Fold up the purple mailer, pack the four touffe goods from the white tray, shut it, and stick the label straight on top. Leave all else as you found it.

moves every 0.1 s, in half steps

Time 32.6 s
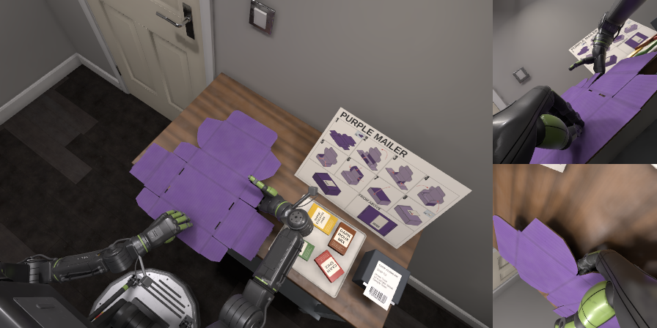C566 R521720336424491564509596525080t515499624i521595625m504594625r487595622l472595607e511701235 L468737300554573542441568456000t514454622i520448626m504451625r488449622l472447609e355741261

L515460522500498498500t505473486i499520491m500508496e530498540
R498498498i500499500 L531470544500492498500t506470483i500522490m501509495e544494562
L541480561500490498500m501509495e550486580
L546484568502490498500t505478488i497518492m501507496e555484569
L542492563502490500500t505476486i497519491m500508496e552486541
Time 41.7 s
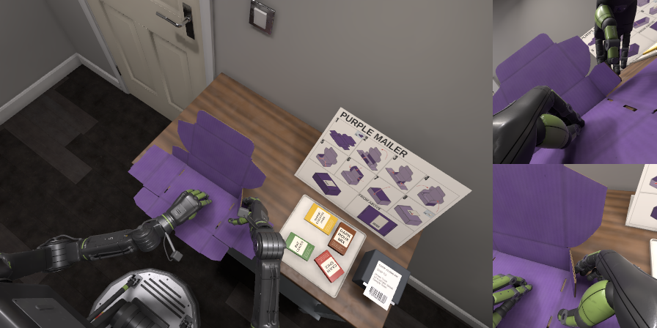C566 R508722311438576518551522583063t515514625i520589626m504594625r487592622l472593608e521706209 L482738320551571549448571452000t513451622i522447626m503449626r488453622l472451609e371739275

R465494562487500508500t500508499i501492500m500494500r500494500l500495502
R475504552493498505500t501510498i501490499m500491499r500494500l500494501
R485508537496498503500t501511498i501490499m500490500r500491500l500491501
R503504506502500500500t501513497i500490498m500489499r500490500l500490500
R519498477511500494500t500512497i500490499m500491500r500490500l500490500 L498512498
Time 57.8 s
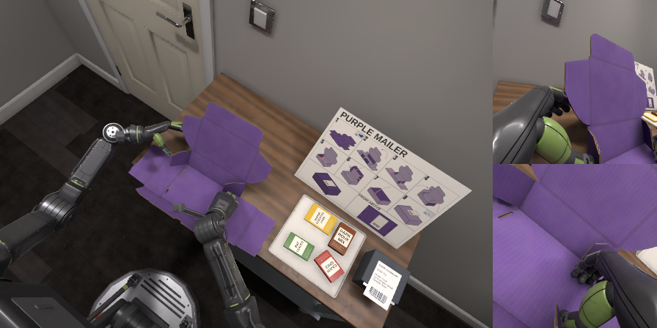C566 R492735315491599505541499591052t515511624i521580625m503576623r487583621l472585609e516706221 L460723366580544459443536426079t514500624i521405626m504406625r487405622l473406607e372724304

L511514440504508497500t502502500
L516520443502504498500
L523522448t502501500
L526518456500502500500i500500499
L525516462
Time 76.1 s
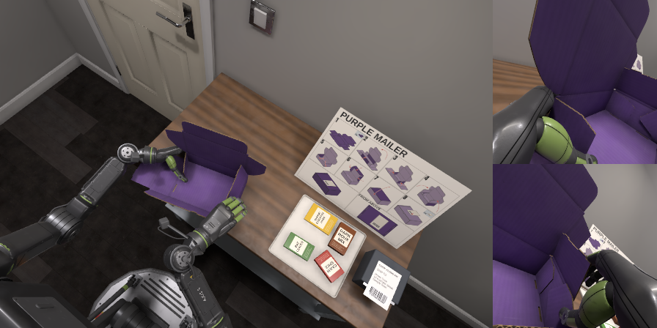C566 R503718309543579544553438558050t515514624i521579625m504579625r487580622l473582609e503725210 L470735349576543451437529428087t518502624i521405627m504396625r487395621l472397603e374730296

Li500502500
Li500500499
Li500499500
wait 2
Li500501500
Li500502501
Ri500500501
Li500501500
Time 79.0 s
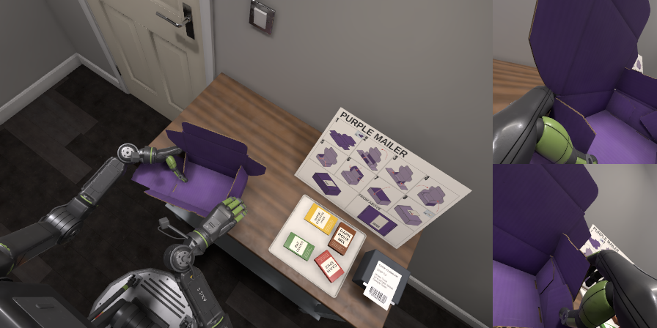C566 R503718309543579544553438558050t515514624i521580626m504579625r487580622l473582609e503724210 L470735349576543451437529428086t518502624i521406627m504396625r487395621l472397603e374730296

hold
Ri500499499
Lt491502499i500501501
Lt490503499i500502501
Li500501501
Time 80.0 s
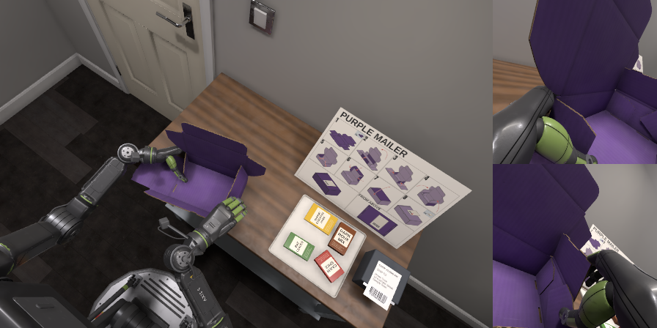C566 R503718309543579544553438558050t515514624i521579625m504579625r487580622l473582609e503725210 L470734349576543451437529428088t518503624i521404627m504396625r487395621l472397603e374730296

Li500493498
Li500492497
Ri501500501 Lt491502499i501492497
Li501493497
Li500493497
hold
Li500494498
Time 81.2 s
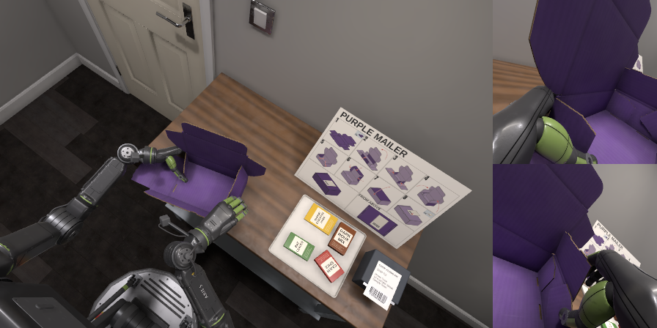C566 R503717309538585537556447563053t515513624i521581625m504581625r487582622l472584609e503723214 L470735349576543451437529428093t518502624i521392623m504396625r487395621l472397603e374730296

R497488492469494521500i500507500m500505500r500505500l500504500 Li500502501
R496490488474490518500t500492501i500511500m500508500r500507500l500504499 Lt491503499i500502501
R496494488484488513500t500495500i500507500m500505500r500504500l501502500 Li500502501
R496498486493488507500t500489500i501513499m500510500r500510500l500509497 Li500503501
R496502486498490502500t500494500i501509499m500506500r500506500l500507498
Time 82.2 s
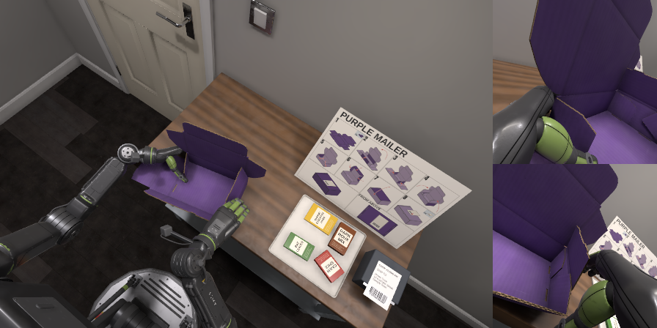C566 R501719304526591533550458576096t515490624i521607624m504604626r487604622l472602603e505723208 L470735349576543451437529428091t518502625i521397625m504396625r487395621l472397603e374730296

R498502498
Ri501502499 Li500502500
Li500503501
Ri500502499 Li500500501
Ri500502499 Li500498500
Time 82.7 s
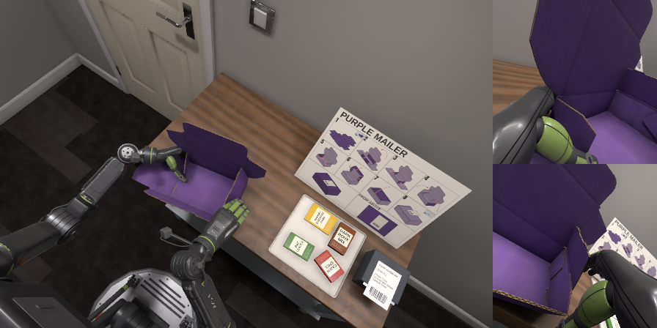C566 R501719304527590534550457575096t515489623i521606624m504605626r487605622l472604603e505724208 L470734349576543451437529428091t518503624i521397625m504396625r487395621l472397603e374730296

Ri500501499 Li500497500
hold
hold
Ri501502499 Li500498500
Li500499500
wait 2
Lt492503499i500501501
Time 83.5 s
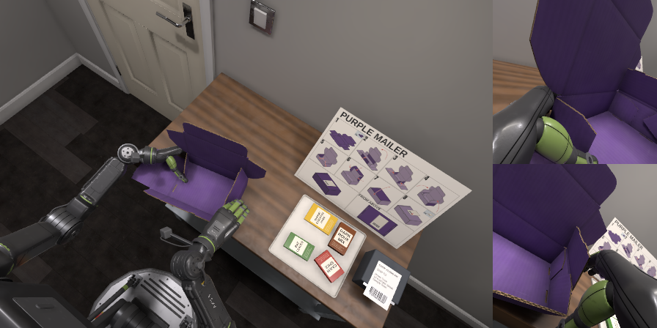C566 R501719304527590534550457575096t515489623i521604625m504605626r487605622l472604603e505724208 L470734349576544451437529428092t518503625i521395624m504396625r487395621l472397603e374730296

hold
hold
Ri501504499 Lt493503498i500501500
hold
Li500499500
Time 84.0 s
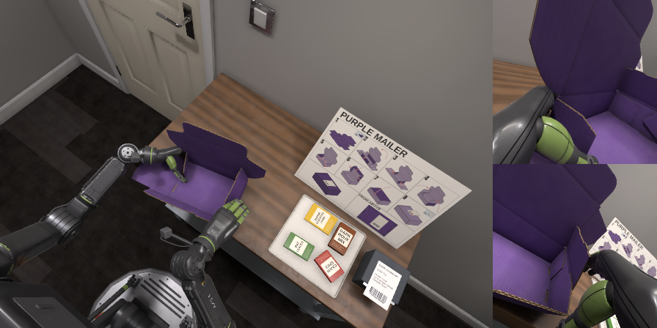C566 R501719304527590534550457575096t515489623i521605624m504605626r487605622l472604603e505724208 L470735349576544451437529428091t518504624i521400626m504396625r487395621l472397603e374730296

Li500496499
Lt494502500
Ri501501500 Li500496499
hold
Lt494502499i500498499
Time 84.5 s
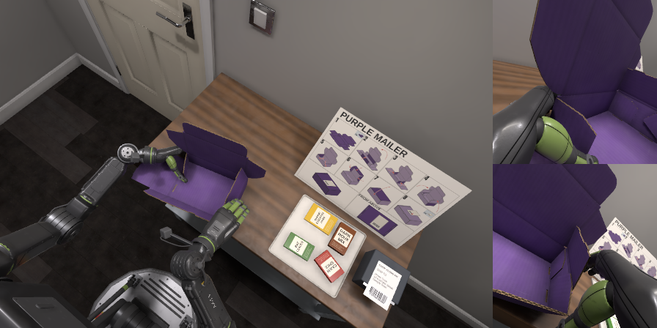C566 R501719304527590534550457575096t515489623i521606624m504605626r487605622l472604603e505724208 L470735349576544451437529428092t519503624i521396625m504396625r487395621l472397603e374730296

Ri501500500
hold
Ri500499501
Lt493502499
Li501496499
Ri500498500l500499500
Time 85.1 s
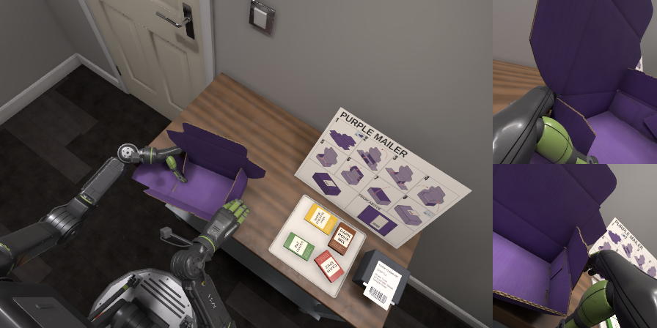C566 R501719304527590534550457575096t515489623i521605625m504605626r487605622l472604603e505724208 L470735349576544451437529428093t519504623i521396625m504396625r487395621l472397603e374730296

R498500500502500498500t500503501i500498501r500499500l500499501
R498500502505502495500t500510502i500495501m500497500r500495500l500496502
R501504504509504495500t500521504i500491502m500494500l500497502
R501504506515506492500t501535503i500483503m500488500r500494500l500496502
R501502506513506492500t501529501i500484502m500490500r500495500l500496502 Li500499500
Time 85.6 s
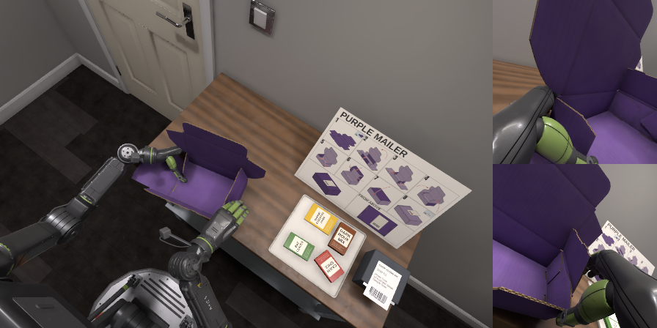C566 R501720305533585541550448569067t515513628i520592628m504597626r487599622l472599605e503725206 L470735349576544451437529428093t519504623i522394624m504396625r487395621l472397603e374730296

R499500508509506495500t502531497i500483501m500490500 Lt492502500
R501496508505506495500m500495500 Li499500500
R501494508502504498500t502523492i500481498m500486499r500494500l500495502
R499492508500504498500t501512494i500486498m500489499r500494500e500496516 Li499501501
R499492508502506498500t501499498i501493499r500490500l500494502e499496518
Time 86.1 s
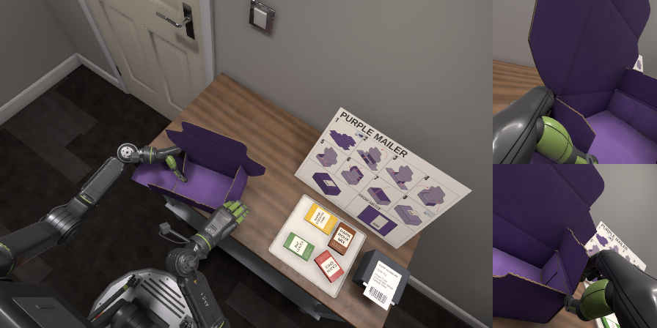C566 R502719307538583541552444565031t515533623i519577627m504580625r487591622l472593608e501726208 L470734349576543451437529428092t518503624i521395624m504396625r487395621l472397603e374730296

R499492508503506495500t500480501i501504498m500502500l500494502 Li500501501
R497492507505506495500t500483502i501503499m500501501r500491500l500492501
R497494507505506495500t500481501i501506499m500502501r500496500l500497500 Li500501501
R499496504503506495500i502504499l500498500
R500498502t500494499l500499500 Lt492502499
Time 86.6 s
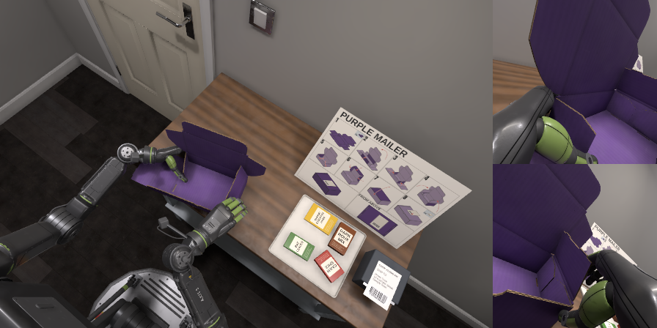C566 R503718309543580542554440559057t514510625i521582625m504582626r487583622l472586609e499727211 L470734349576543451437529428091t518502625i521396625m504396625r487395621l472397603e374730296

Lt492503499i501500500
Rt501501500i500499500m500499500r500495500l500494500
Rt501507500i499496500m500498499r500494500l500494500
Rt502512499i499493500m500497499
Rt501510499i500495500
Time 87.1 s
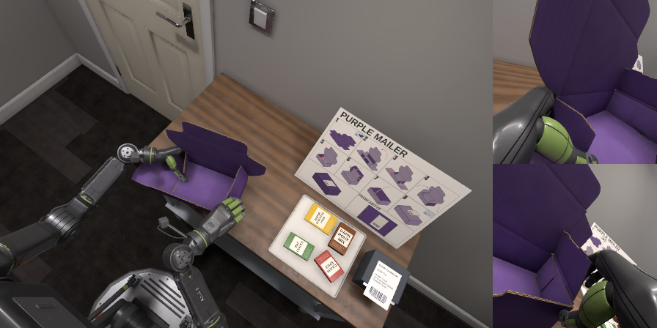C566 R503718309543580542554440559052t515513624i521580625m504580625r487577622l472579609e499727211 L470734349576543451437529428091t518502625i521396625m504396625r487395621l472397603e374730296

Ri500495500m500497500r500497500l500497500
Rt500504500m500497500r500496500l500496500
Rt500502500
Rt500501500
Ri501498500
Rt500501500
Rt500501500m500501500 Li499501500
Ri500499500
Li499502500
Rt500501500 Li500502500
Li500503501
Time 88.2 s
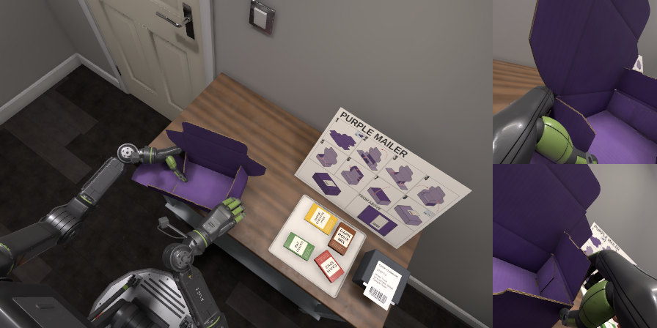C566 R503718309543580542554440559050t514513624i521579625m504577625r487573622l472575609e499727211 L470734349576543451437529428089t518502625i520399625m504396625r487395621l472397603e374730296

Li500503501
Li500504501
Rt501500500 Li500504501
Li500504501
Lt493503498i500504501
Rt500501500
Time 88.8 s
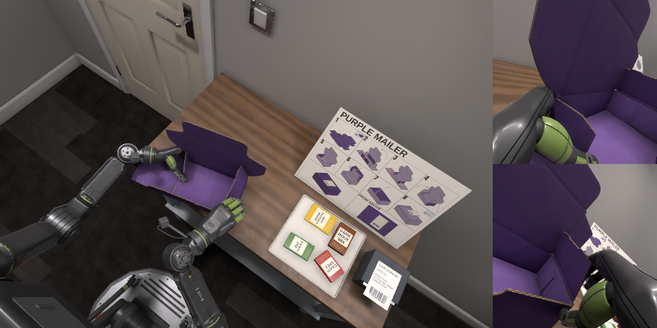C566 R503718309543580542554440559050t515513624i521579625m504577625r487573622l472575609e499727211 L470735349576543451437529428087t518502624i520405627m504396625r487395621l472397603e374730296

hold
Lt493502500i501500500
Lt493502500
hold
hold
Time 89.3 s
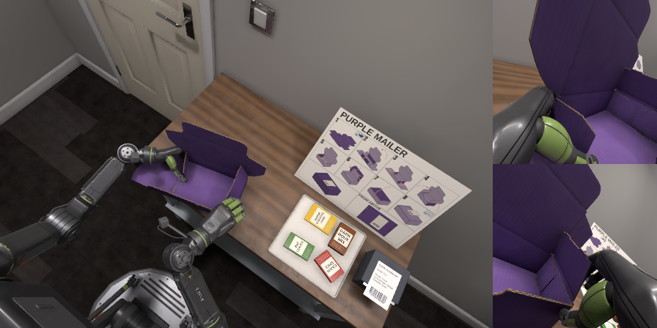C566 R503718309543580542554440559050t515513624i521579625m504577625r487573622l472575609e499727211 L470735349576543451437529428087t518502624i521405627m504396625r487395621l472397603e374730296

hold
hold
R500498500502500500500 Lt492503499
R500498502504498497500i500499500
R500498502503494495500t500501500i500499500 Li499500500
R500498502503492495500t500501500i501500500
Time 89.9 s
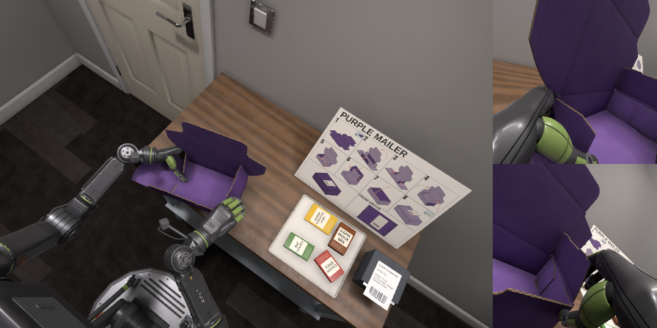C566 R503718310543578544551438559051t514512624i520578625m504577625r487573622l472575609e500727210 L470735349576543451437529428086t518502624i521405627m504396625r487395621l472397603e374730296

R500498502504492497500t500501500i501500500
R498498502502492498500
R498498500 Lt491503499
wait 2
Ri500499500
Rt501502500 Li501499500
hold
Li501501500
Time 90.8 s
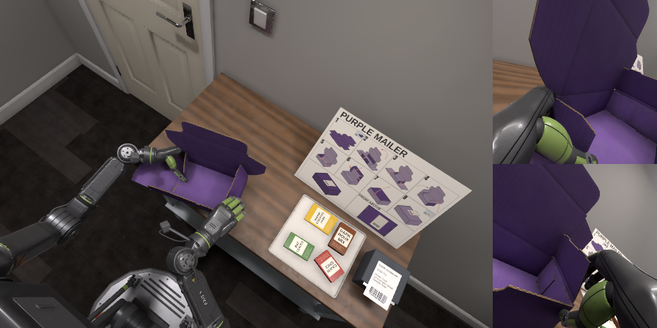C566 R503718310542578547548437561051t514512624i520579625m504577625r487573622l472575609e501726208 L470735349576543451437529428087t518502625i521404627m504396625r487395621l472397603e374730295

Ri501499500 Lt491503498i500501500
Rt501503500 Lt490503498
Li500501501
Lt491502500
Ri501499500 Lt491502500i499500500
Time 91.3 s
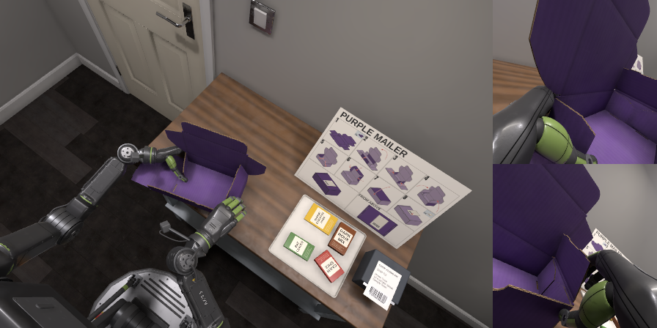C566 R503718310542578547548437561051t515512624i520579625m504577625r487573622l472575609e501726208 L470734349576543451437529428087t518502625i521404627m504396625r487395621l472397603e374730295

Li500499499
Rt501503500 Lt491503499i500498499
Lt491503498i500495498
Ri502498500 Li500493498
Lt490503498i501492497
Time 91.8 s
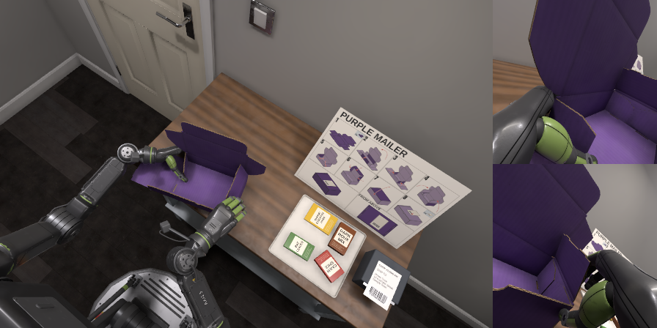C566 R503718310542578547548437561051t515513624i521579625m504577625r487573622l472575609e501726208 L470734349576543451437529428088t518502624i520402627m504396625r487395621l472397603e374730296

Lt490502499i501492497
Li501492497
Rt500503500
Lt490503498i501493497
Rt500504500i500498500 Li500493497
hold
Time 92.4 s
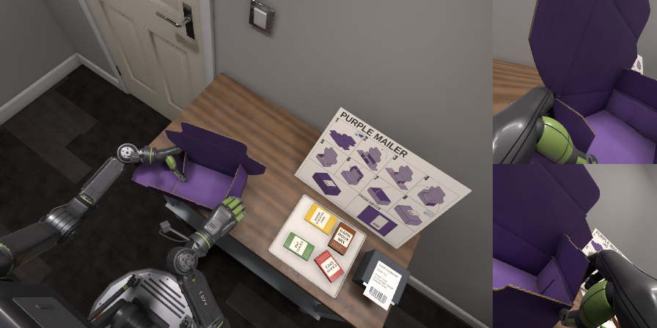C566 R503718310542578547548437561050t515513624i521579625m504577625r487573622l472575609e501726208 L470734349576543451437529428091t517502624i521396625m504396625r487395621l472397603e374730295

Lt491502499i500494498
Ri500497499
hold
Lt492502500i500499500
Lt492503499i500501500
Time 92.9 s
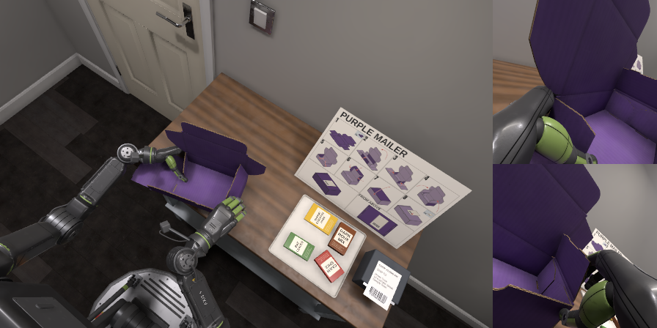C566 R503718310542578547548437561050t514513624i520579625m504577625r487573622l472575609e501726208 L470734349576543451437529428093t518501625i521392623m504396625r487395621l472397603e374730295

R498498500502496498500t501504500i501499500r500501500l500501500 Li500502501
R498498500502490498500t501510499i501497500m500499500 Li500502501
R498500500498484498500t501509499 Li500502501
R497504505489472496500 Li500503501
R497508507481464497500t500507499i501495500m500499500r500499500l500499500
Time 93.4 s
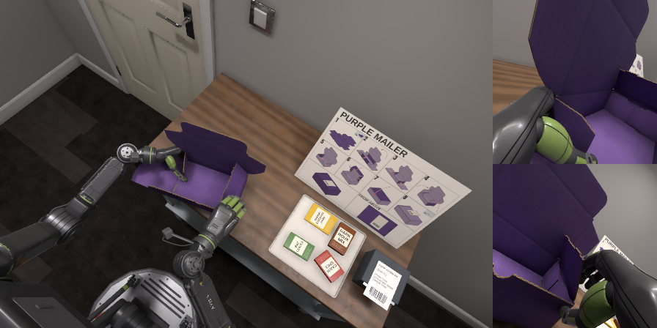C566 R503719311537579549536439571047t515517624i520580625m504577625r487574622l472576609e506724204 L470735349576543451437529428090t518501625i521395624m504396625r487395621l472397603e374730296

R497514507476466500500t500507500m500499500 Li500502501
R497518508474472502500i501495500e541458506
R499518508476480503500i501495500m500499500r500499500l500499500 Lt493504499
R499514506482488503500t501504500i501495500m500498500r500498500l500498500 Li501501500
R498510502r500497500 Lt493504499
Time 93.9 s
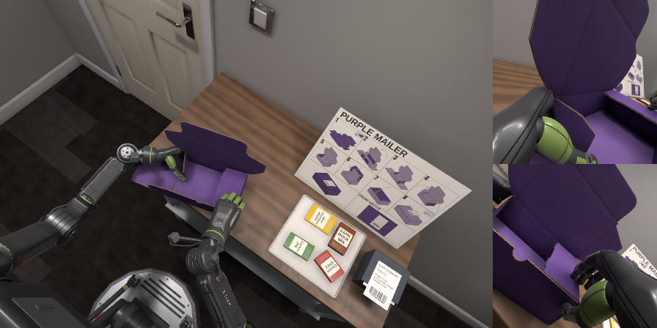C566 R502721312527587541522453586040t514521624i520576625m504575625r487572622l472574609e515715205 L470734349576543451437529428089t518501625i521398626m504396625r487395621l472397603e374730296

Rt501501500i501497500
Rt501500500i500498500 Li500497499
Rt501499500i500499500 Li500495499
Li500495498
Rt501499500 Li500496498
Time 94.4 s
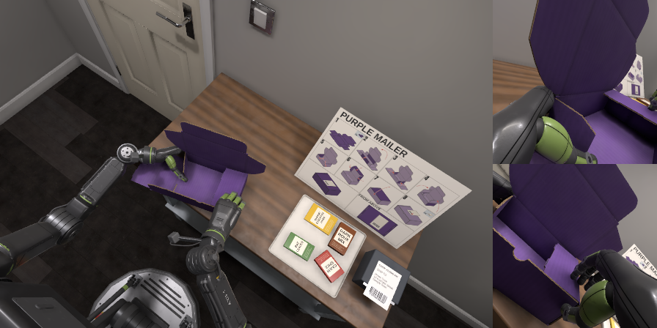C566 R502721312527587541522453586041t515520624i521576625m503575624r487570622l472573609e515715205 L470734349576543451437529428090t518501625i521396625m504396625r487395621l472397603e374730296

Rm501500501 Li500497499
Rl500499500
hold
Li500501500
Li499502500
Li499503500
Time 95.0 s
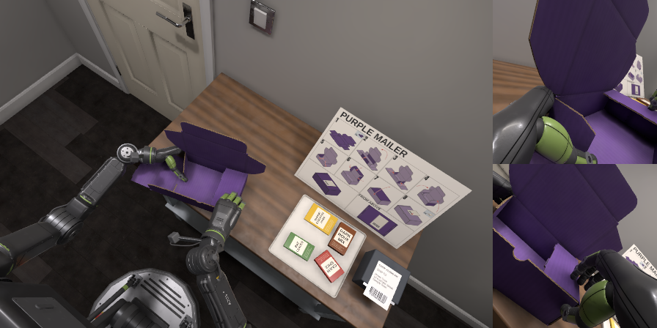C566 R502721312527587541522453586041t515519624i521576625m504575625r487570622l472572609e515715205 L470734349576543451437529428090t518501625i521395624m504396625r487395621l472397603e374730296

Lt493505498i499503501
Li500505502
Li500507503
Lt494504499i500505502
Lt494504499i500504501
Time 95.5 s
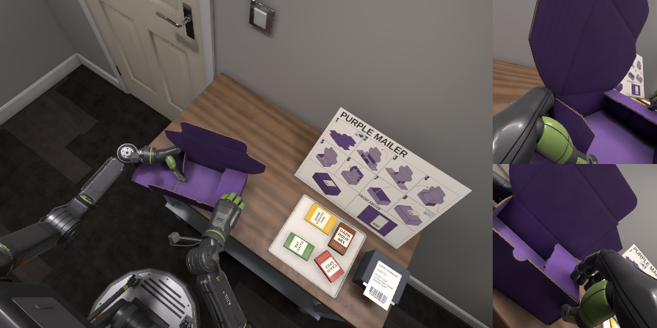C566 R502721312527587541522453586041t515519624i521576625m504575625r487570622l472572609e515715205 L470735349576543451438529428088t518502624i521401626m504396625r487395621l472397603e374730295

Lt495504499i500502500
Li500500499
Li501498499
Lt494504499
hold
Li500501500
hold
Li499502501
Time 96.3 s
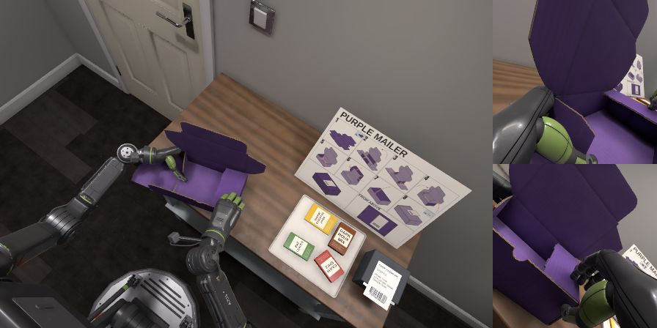C566 R502721312527587541522453586041t515519624i521576625m504575625r487570622l472572609e515715205 L470735349576543452437529428087t518502624i521403626m504396625r487395621l472397603e374730295

Li499502501
Li500503501
Lt493504499
Li500502500
hold
Li500501500
Li500502501
hold
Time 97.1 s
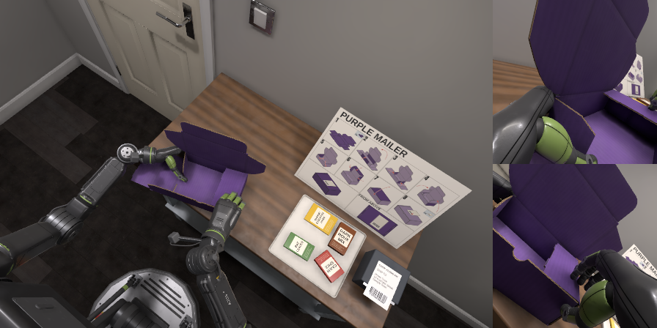C566 R502721312527587541522453586041t515519624i521576625m504575625r487570622l472572609e515715205 L470735349576543452437529428086t518502624i521406627m504396625r487395621l472397603e374730295

Li500501500
Li500499499
Lt492504499i500498499
Li500497500
Lt492504499i500498500
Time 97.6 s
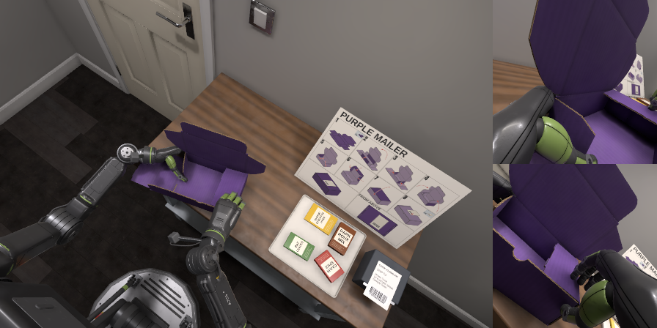C566 R502721312527587541522453586041t515519624i521576625m504575625r487570622l472572609e515715205 L470735349576543452438529428087t518502624i521404627m504396625r487395621l472397603e374730295

hold
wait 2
Lt492504499
hold
Li501500500
hold
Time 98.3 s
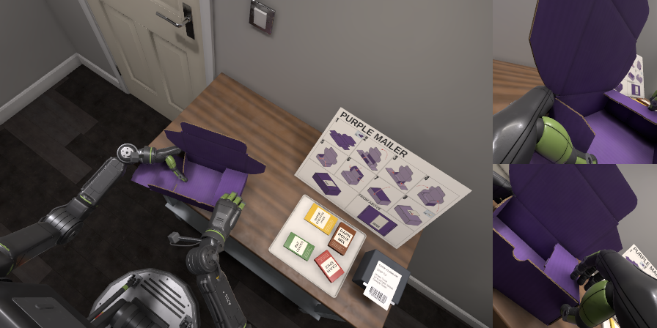C566 R502721312527587541522453586041t515519624i521576625m504575625r487570622l472572609e515715205 L470734349576543451438529428086t518501624i521403627m504396625r487395621l472397603e374730295

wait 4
Li499500500
hold
hold
Lt492503499
hold
R500508500496500503500
R500508498494496503500t500499500i501500500r500502500l500501500 Lt491504499
R499508496490492503500t500497500i500502500m500503500r500506500l500505500
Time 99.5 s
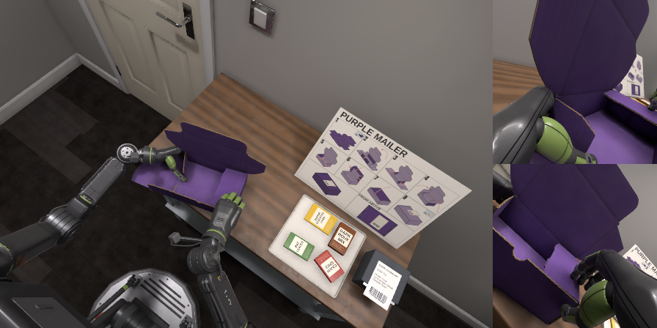C566 R502721312526588540520455587042t515519624i521576625m504575625r487571622l472573609e515714205 L470734349576543451437529428086t518501625i520403626m504396625r487395621l472397603e374730296

R501508494484488504500t500492500i500506500m500508500r500512500l501511500
R501508494479482505500t500496500i500503500m501504500r500508500l501508500
R503506493477474505500t500491500i500509500m501510501r500511500l500511500 Lt491504498
R505506495477464507500i500508500m501509501
R510508499479452509500i500507500m501509502 Li501501500
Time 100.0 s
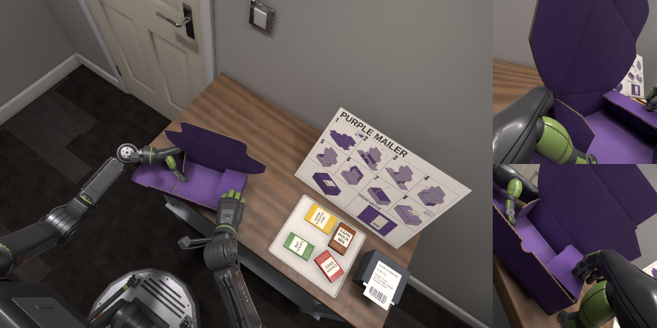C566 R502721311513595529499470596063t515509624i521587625m504586624r487586622l472588609e522706205 L470734349576543451437529428087t517501624i520403626m504396625r487395621l472397603e374730296

R512508502481444511500i500501500 Lt491503499
R513510508483438509500i500498500
R512510512485436506500m501501502 Li500501501
R509512517486436504500 Lt492503499i500502501
R503512520490436501500t500502500i500497500m500498500r500498500l500498500 Li500501500
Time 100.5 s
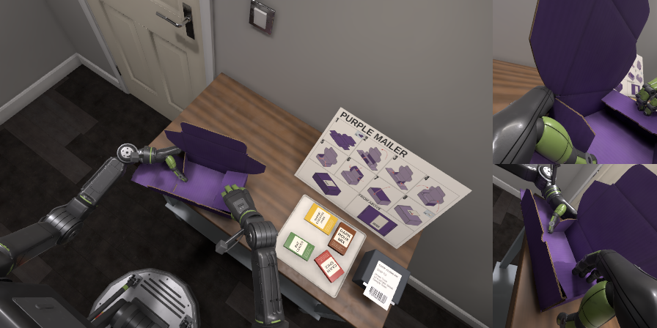C566 R504722314495598521447479582066t515507624i521586625m505591626r487587622l472588609e526695211 L470734349576543451437529428086t517501624i521405627m504396625r487395621l472397603e374730296

R499512520496434501500i500498500m500496499 Lt492504499i500500499
R497514521500436500500t500506500i500495500m499492499r500495500l500496500 Li500498499
R495516519501442496500t500508500m500499500
R492518517501452490500t500508500i500496500 Li499498500
R496520511494470487500t500508500i500496500m500500501r500498500l500498500 Lt491504498i499500500
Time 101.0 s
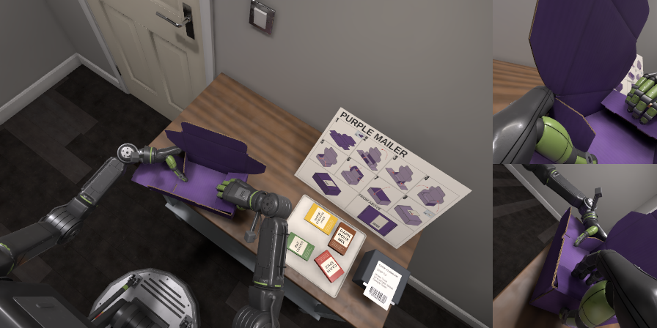C566 R503726320490598517412483545054t515516624i521581625m504588625r487582622l472584609e519692230 L470735349576543451437529428087t518501625i521402626m504396625r487395621l472397603e374730295

R501522504487486484500t500506500i500496500m500497500r500496500l500497500
R504520499486494484500t500505500i500496500l500496500
R504516499486498486500t500505499i500496500m500497499r500496500l500496500 Li500501500
R506510499491496491500t500504500i500496500m500497500r500496500l500497500
R508504497493492497500t500504500i500496500m500497500l500497500
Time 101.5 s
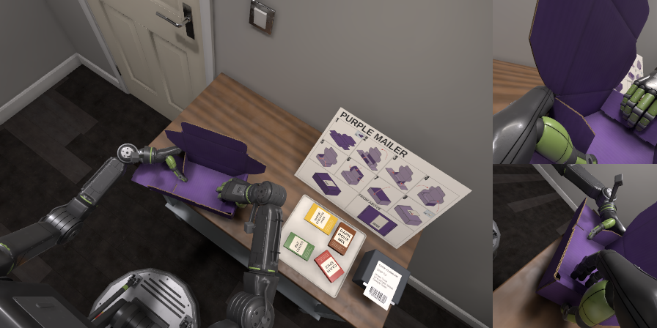C566 R504730320500600505408498540043t515522624i521577625m504583625r487577622l472578609e516688238 L470735349576543451437529428086t518501624i520404626m504396625r487395621l472397603e374730295

R508502497494492501500t500503500i500496500m500497500r500497500 Li501501501
R506500499494492501500t500503500i500495500m500497500r500497500l500497500
R508500499496490501500t500503500i500495500m500497500r500497500l500497500 Li501502501
R508498497496490503500i500495500m500497500r500497500 Li500502500
R507498495499494504500t500503499i500494499m500497500r500497500l500497500 Li500501500
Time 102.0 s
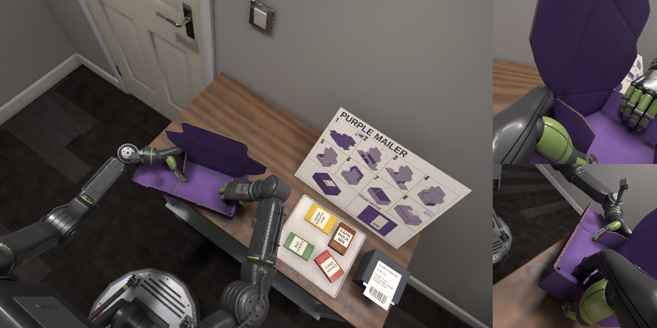C566 R506731320497600501405497532035t516526624i521575626m504578625r487573622l472574609e512685243 L470735349576543451437529428086t518502624i521406627m504396625r487395621l472397603e374730295

R507496495501498508500t500503499i500494499m500497500r500496500l500497500 Li500499499
R507496495503500510500t500503499i500493499 Li500498499
Rr500498499
Rt500503500i500494499m500499500r500498499l500499500
Rt500504500i500494499m500498500l500499500
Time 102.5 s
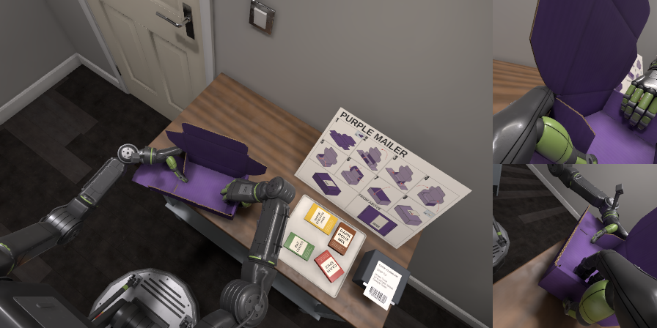C566 R507731320493600503405492532028t516530623i521571625m504576625r487570621l472572609e512685244 L470735349576543451437529428086t518502624i521404626m504396625r487395621l472397603e374730295

R500498498t500504499i500493499 L500498498500500500500i500501501
Rt500506499i500492499m500497500l500498500
Rt500507498i500492498m500497499l500498500 Li499502501
Rt500508498i500492498m500497499r500499500l500498500
Rt501510497i500491498m500497499l500498500
Rt501511497 Li500500499
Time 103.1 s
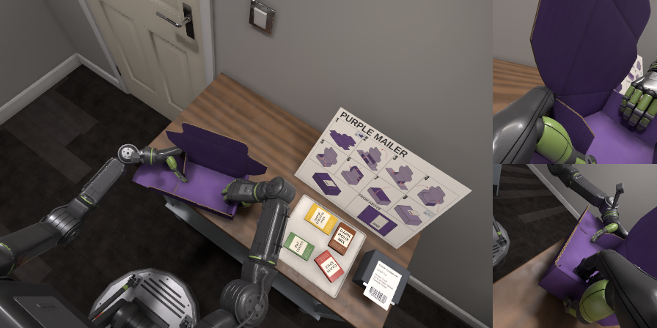C566 R507731320493600502406492532023t516532623i521569625m504571624r487569621l472569610e512685244 L470734349576542451438528427086t516502624i520405627m504396625r487395621l472397603e374730295

R499496496503498504500i499491498m500498500r500499500 L496502503504500501500i500499499
R503492493504498512500t501513496i499489498m500498500l500499500 L493508505508500503500i501498499
R505492493504498516500t501514496i499488497m500498500r500498500l500499500 L491510505
R503494495504500512500t501514496i500486497m500497500l500498500
R501496496503500508500t501514496i499484496m500496499r500497499 Li500495500
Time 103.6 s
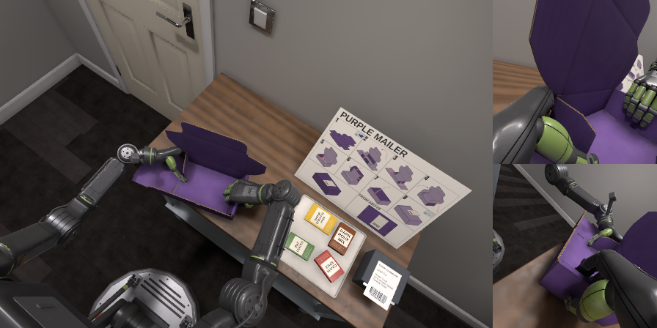C566 R508730319484599505406483531019t516535623i521569626m504570625r487569621l472567610e511685245 L470735349576544452437530428086t520501624i521404626m504396625r487395621l472397603e374730295

R501496496501500508500t501515495i499483496m500495499l500498500 Li500494499
R502496498501500506500t502516494i499482495m500494498 L496506503i500494499
R502494498503500506500t502518493i500481494m500494498l500498500
R501494496503500506500t502519493i500481494m500494498l501497499 Lt488504499
R501496496501500506500t502520492i499480494m500493498r501497500
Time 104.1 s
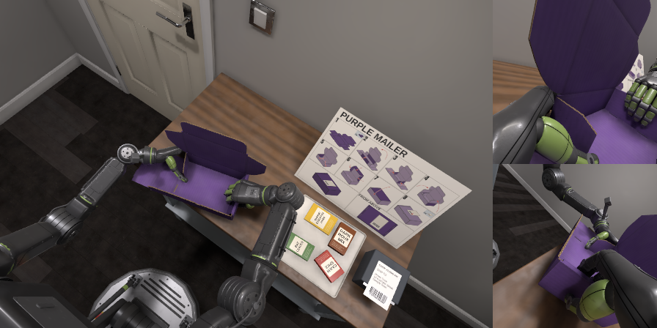C566 R508730319478597507407477530017t516536623i521568626m504568625r487568621l472566610e510685246 L470735349576544452437529428090t521502624i521396625m504396625r487395621l472397603e374730295

L496506503504502501500
Rt502521491i499480493m500494498r500497500l500498500 Lt487503499
Rt503522490r500497499
Rt503523490i500481493m500495498r500497499
Rt503524489i500481493r500497499l500498500
